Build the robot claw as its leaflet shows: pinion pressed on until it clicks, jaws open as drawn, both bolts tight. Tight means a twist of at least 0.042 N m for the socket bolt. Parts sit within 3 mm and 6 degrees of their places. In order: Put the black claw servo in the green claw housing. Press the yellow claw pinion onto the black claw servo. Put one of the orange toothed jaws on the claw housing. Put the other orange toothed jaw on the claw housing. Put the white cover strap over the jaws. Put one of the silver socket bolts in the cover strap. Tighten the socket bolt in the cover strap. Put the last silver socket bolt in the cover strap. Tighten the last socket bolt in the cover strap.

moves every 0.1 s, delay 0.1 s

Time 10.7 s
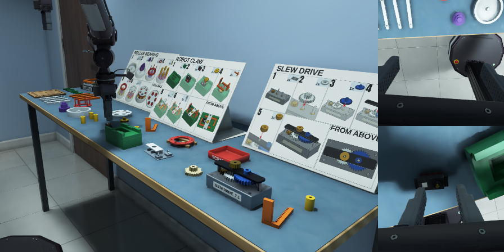C517 R427579536500600500539500408040e431467475 L338502638500600500552500414110e265421619

R498514504
R499515502
R500512500
R499507499
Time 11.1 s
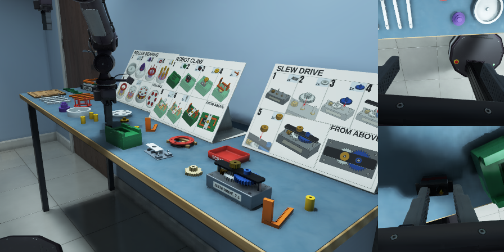C517 R427585537500600500539500408025e430470477 L338502638500600500552500414110e265421619

hold
hold
R499500498500500499476
hold
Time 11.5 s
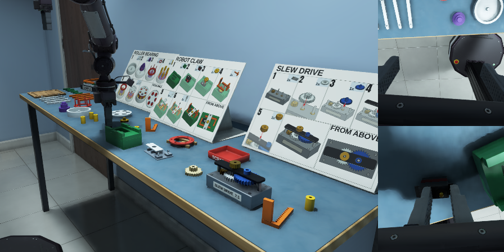C517 R426586537500600501539501408017e430471477 L338502638500600500552500414110e265421619

R500500499500500500500
hold
hold
hold
R500486498
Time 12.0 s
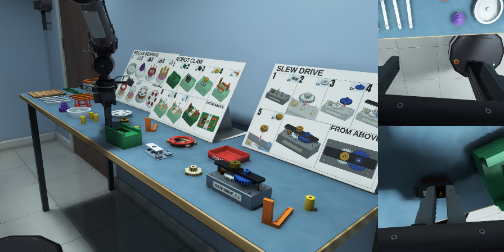C517 R426586537500600501539500408012e430471477 L338502638500600500552500414110e265421619

R501471497
R503458494500498500500
R506452489500496500500
R512453480500493500500
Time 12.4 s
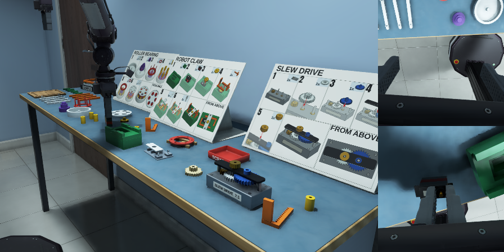C517 R427575536500600500540500408013e431465473 L338502638500600500552500414110e265421619

R518460471500490501500e494476469
R525475462500488501500e492483466
R528490459500487500500e491490468
R525510463499486500500e495508476
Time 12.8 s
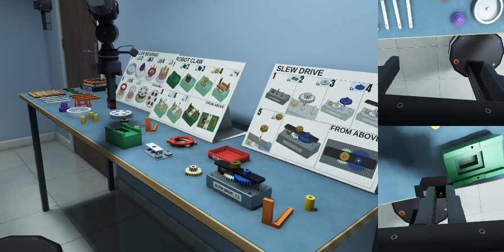C517 R435558525500600501553501415012e428455458 L338502638500600500552500414110e265421619

R520524472499486500500e499519486
R511529483500490500500
R504524494
R500513499500499499500
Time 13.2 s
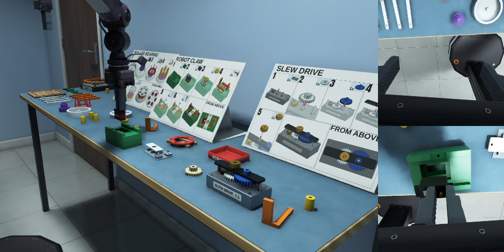C517 R444567513499600500568501426012e427460451 L338502637500600500552500414110e266421619

hold
hold
hold
R500506501497500501500
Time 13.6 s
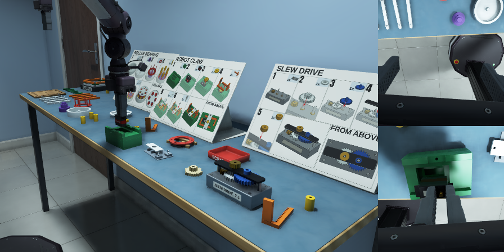C517 R444570513500600500568500427012e427462451 L338502637500600500552500414110e265421619

R500514503494499503500
R500516504492499503500
R500512504493499502500
R499506502
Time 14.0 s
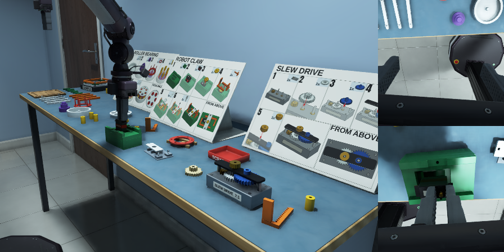C517 R445575514497600492569497428012e429464460 L338502637500600500552500414110e266421619

R498501499499500501500
hold
hold
R500500499
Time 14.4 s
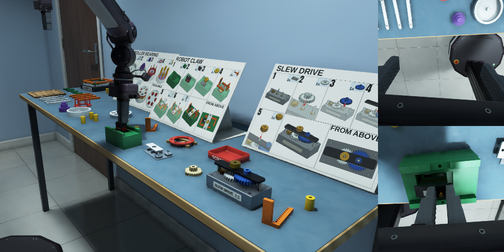C517 R445577514496599489569495428012e430465464 L338502637500600500552500414110e265421619

R500501500
R500502500
R500502499
R499501499
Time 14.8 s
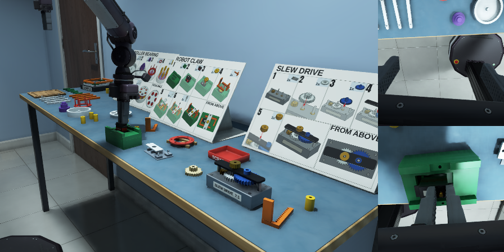C517 R445577515495599489570495428012e430465464 L338502638500600500552500414110e265421619

R499500500
R500500501
R500500501502500499500
R499500499503500499500
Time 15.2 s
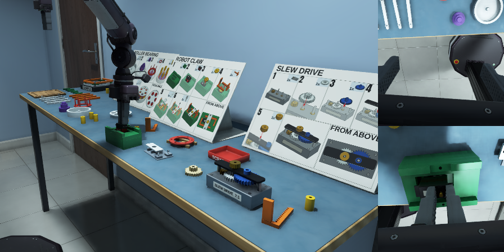C517 R445578515496599489569495428012e430466465 L338502637500600500552500414110e265421619

R499500498504500499500
R498500498504500499500
R499500498504500498500
R499500498503500498500
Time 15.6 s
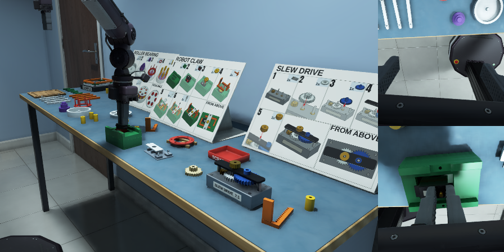C517 R445578515497600494569498428012e430466461 L338502637500600500552500414110e265421619

R499500498503500499500
R499500499503500499500
R499502498502500499500e499507493
R499503498e500509495
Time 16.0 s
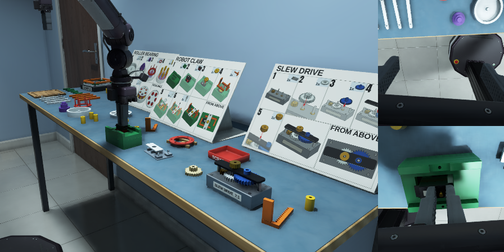C517 R445579514499600499569500428012e429466457 L338502637500600500552500414110e265421619

R499504498501500500500
R499504498
R499505499
R499505499
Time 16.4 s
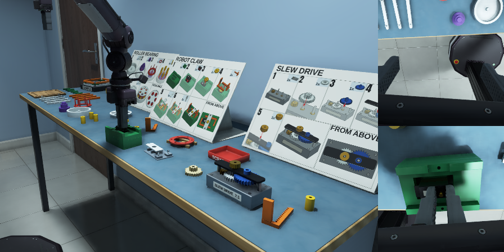C517 R444581514500600500569500428012e428469455 L338502637500600500552500414110e265421618

R499504499
R499504499
R499505499
R499505499
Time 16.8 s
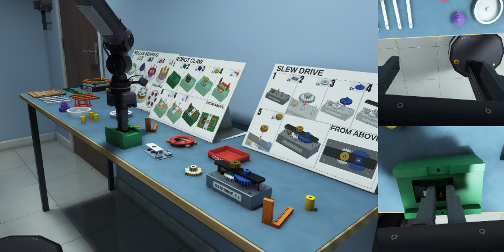C517 R444583514500600500569500428012e428470455 L338502637500600500552500414110e265421618

R499504499
R500504499
hold
R499499499
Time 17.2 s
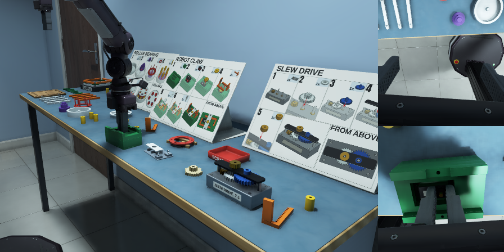C517 R444585514499600500569500428012e429471456 L338502637500600500552500414110e265421618

hold
hold
hold
hold
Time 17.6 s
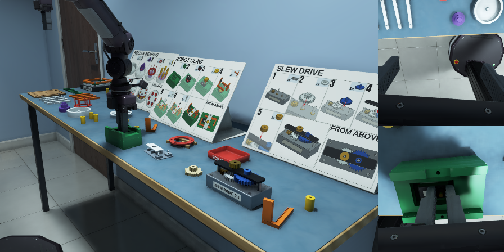C517 R444585514500600500569500428012e429471456 L338502637500600500552500414110e265421618

hold
R500500500500500500515
R500500500500500500503
hold
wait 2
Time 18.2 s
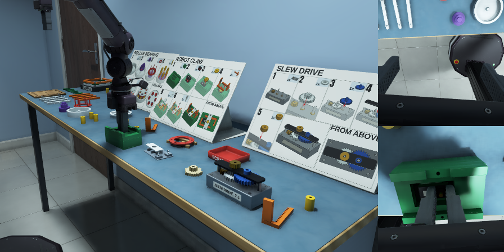C517 R445585514500600500569500428015e429471456 L338502637500600500552500414110e265421618

hold
hold
R499485499
R499470501500501500522
R498460508500503500500
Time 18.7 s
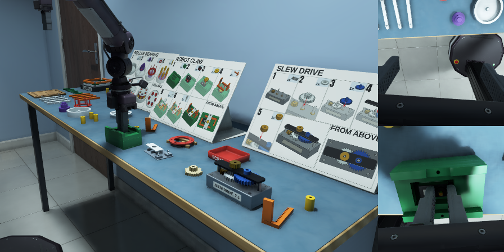C517 R444583514499600500569500428015e428470455 L338502637500600500552500414110e265421618

R495460517500504500500
R492472533500506500500
R489486546500507500500
R490496552499505500500e507500551
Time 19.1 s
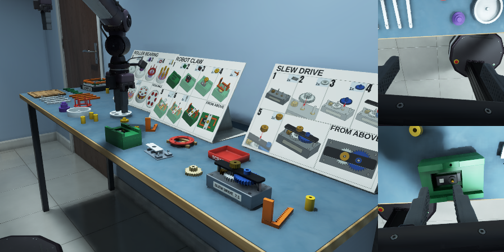C517 R442568522500600501565501424037e429464457 L338502637500600500552500414110e265421618

R491500553
R491501553500498500500
R490500552501496500500
R491500552501495499500
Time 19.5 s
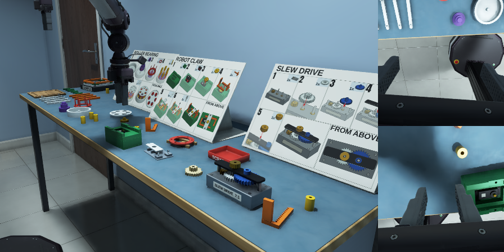C517 R438567545499600499562500422037e430465479 L338502638500600500552500414110e265421618

R492501551501495499500
R492506550500494500500
R492513547500494500500
R493527535501496499500
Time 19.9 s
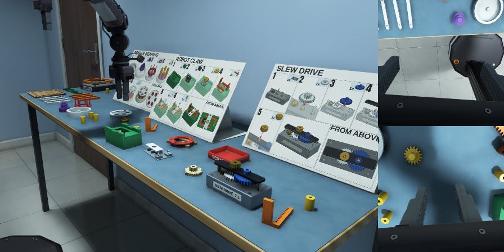C517 R434568568500600500568500427037e425469501 L338502638500600500552500414110e265421618

R496537522501497499500
R498535509
R499525502
R500513498
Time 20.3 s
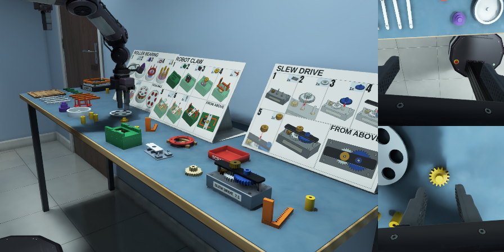C517 R432582580500600499572500430037e417478516 L338502638500600500552500414110e265421618

hold
hold
R500499499
hold
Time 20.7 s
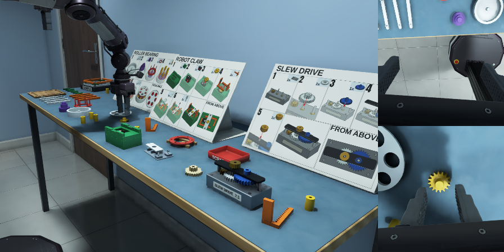C517 R432586580500600500572500430037e416481516 L338502638500600500552500414110e265421618

hold
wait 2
R499499497
hold
hold
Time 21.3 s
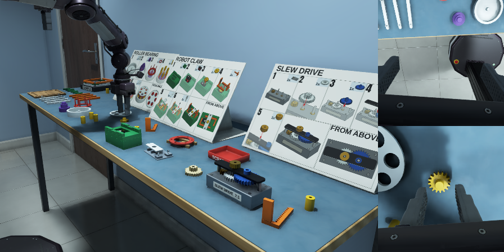C517 R432586580500600500572500430037e416481516 L338502638500600500552500414110e265421618

hold
R499508500500500500485
R499516501
R499516501
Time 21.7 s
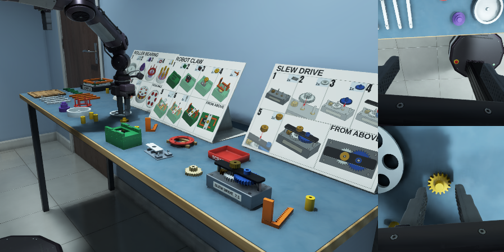C517 R432588580500600500572500430037e415482517 L338502638500600500552500414110e265421618

R499512499
R499506499
R500502498
hold
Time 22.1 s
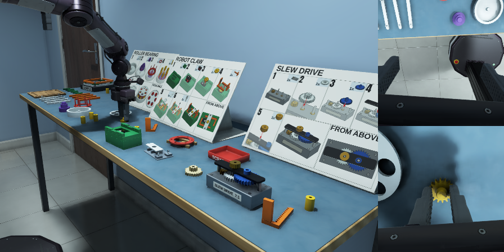C517 R432593581500600500572500430022e412486519 L338502638500600500552500414110e265421618

R499500497500500500478
hold
hold
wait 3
R500486498
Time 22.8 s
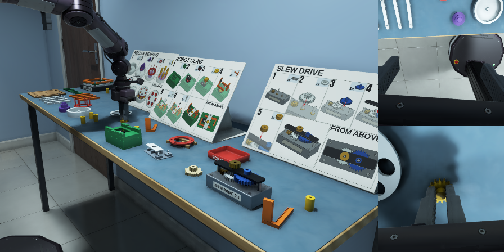C517 R432593581500600500572500430012e412486519 L338502638500600500552500414110e265421618

R500471496
R501458492e515471488
R501452485e516465480
R503453474e519468470
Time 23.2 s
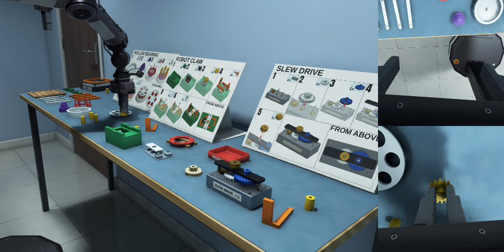C517 R432582580501600500572500430012e417478515 L338502638500600500552500414110e265421618

R504461463500501501500
R506475454
R508486448500501501500
R509494445500502501500
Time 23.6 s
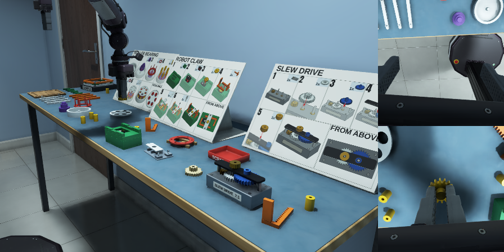C517 R435566565500600501571500430012e426466497 L338502638500600500552500414110e265421618

R509498445
R509501444499502500500
R508502444e500496455
R508501445e497496455
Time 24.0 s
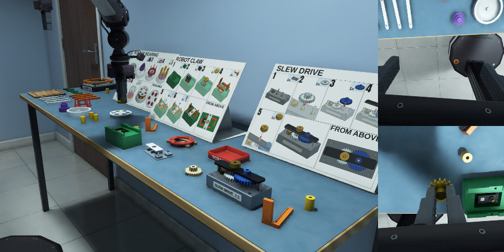C517 R439564542500600500569500428012e430464475 L338502638500600500552500414110e265421618

R509502447e494498456
R507514453e493504464
R505525462e495510477
R503527477e498512490
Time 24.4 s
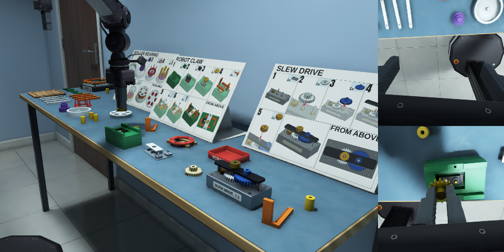C517 R443567519500600500569500428012e428463455 L338502637500600500552500414110e265422618

R501523491e501510501
R499514498e502506504
hold
hold
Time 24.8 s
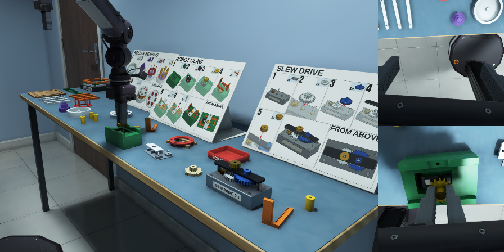C517 R444577513500600500569500428012e428467453 L338502637500600500552500414110e265421618

hold
hold
hold
R500500500
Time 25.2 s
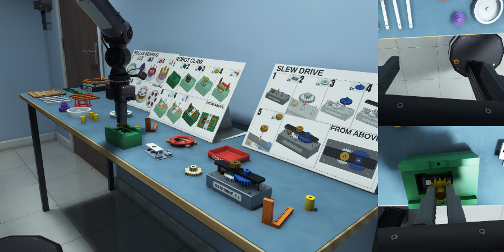C517 R444577513500600500569500428012e428467453 L338502637500600500552500414110e265421618

R500500501
hold
hold
hold
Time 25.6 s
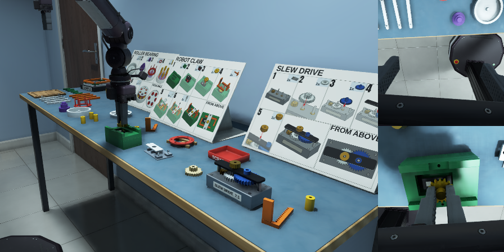C517 R444577514500600500569500428012e428467454 L338502637500600500552500414110e265421618

R499500499
R499503499
R500505499
R500505500
R499504500
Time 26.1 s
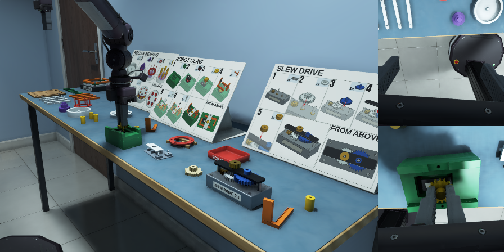C517 R444579514500600500569500427012e428468454 L338502637500600500552500414110e265421618

R499504499
R500503499
R500502499
R499502499
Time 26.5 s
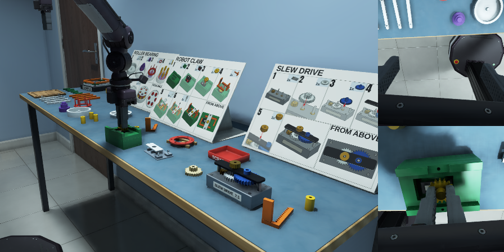C517 R445581514500600500569500428012e428469455 L338502637500600500552500414110e265421618

R499503499
R499503499
R499503500
R499503500
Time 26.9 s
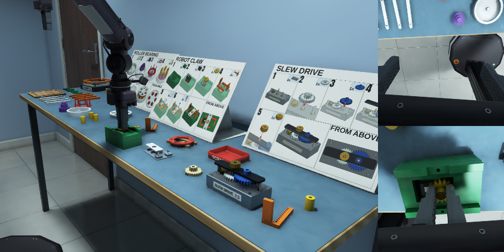C517 R445582514500600500569500428012e428469455 L338502637500600500552500414110e265421618

R499504499
R499505499
R499500499
hold
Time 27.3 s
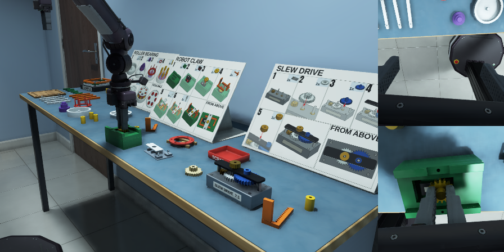C517 R444582514500600500569500428012e428470455 L337502637500600500552500414110e266421618

hold
hold
hold
hold
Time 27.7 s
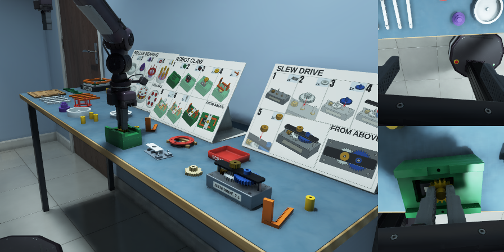C517 R444582514500600500569500428012e428470455 L338502637500600500552500414110e266421618

R499500500500500500514
R499500500500500500506
hold
hold
hold
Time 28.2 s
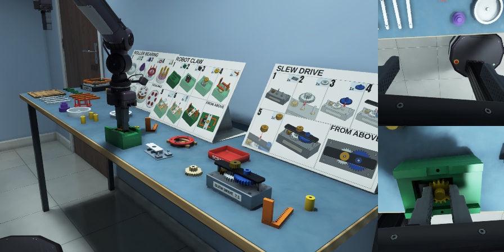C517 R444582514500600500569500427026e428470455 L338502637500600500552500414110e265421618

hold
hold
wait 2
R500486499
R501471500500501500517
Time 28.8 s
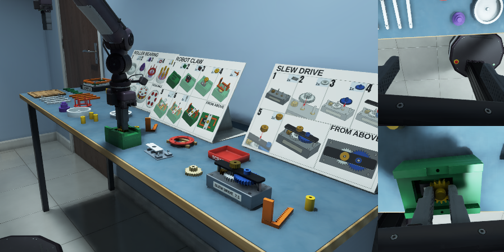C517 R444582514500600500569500428018e428470455 L338502637500600500552500414110e265421618

R504465508500505500500
R508468517500510500500
R513480524500515500500
R515493527500517500500
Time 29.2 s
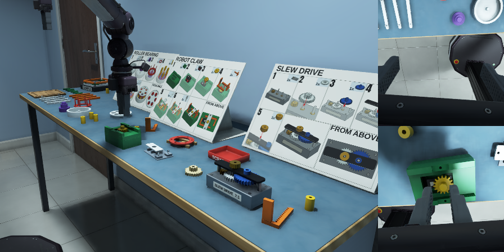C517 R446569518500600500563500422029e428465455 L338502637500600500552500414110e265421618

R515498526500518500500
R514498525500518500500
R513498523500518499500
R513498522500518499500
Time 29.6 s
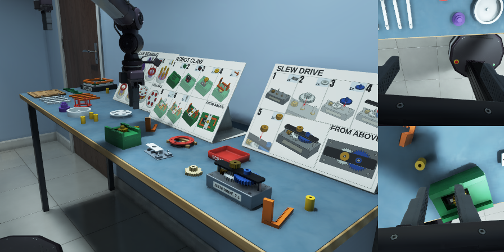C517 R453567530499600500540500408035e430466466 L338502638500600500552500414110e265421618

R512500522500518500500
R511504522500518500500
R510512521500517500500
R509518520500515499500
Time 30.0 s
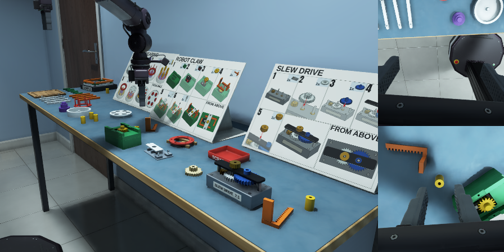C517 R459567540500600500513500401035e430469478 L338502637500600500552500414110e265421618

R505521513500510499500
R502519505501505499500
R501511500501502499500
hold
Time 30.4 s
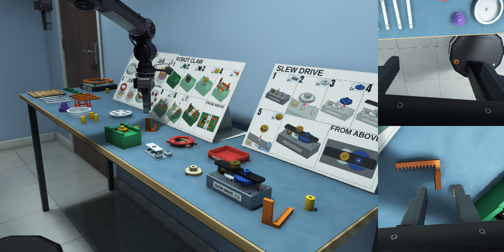C517 R461576547500600500497500400035e429476487 L338502638500600500552500414110e265421618

R499499499500500500500
hold
hold
hold
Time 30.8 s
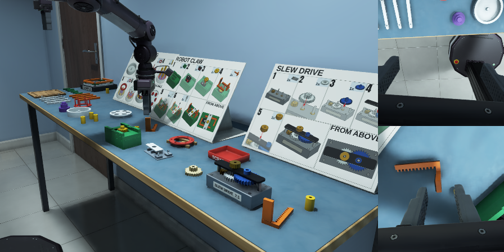C517 R461577547500600500496500400035e429476487 L338502637500600500552500414110e265421618

hold
R499500498
R499500497
hold
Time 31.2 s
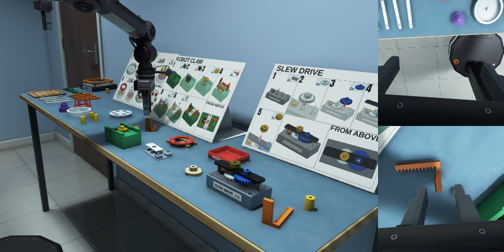C517 R461577547500600500496500400035e429476487 L338502638500600500552500414110e265421618

hold
hold
R499507501500500500484
R499516503
R499518502
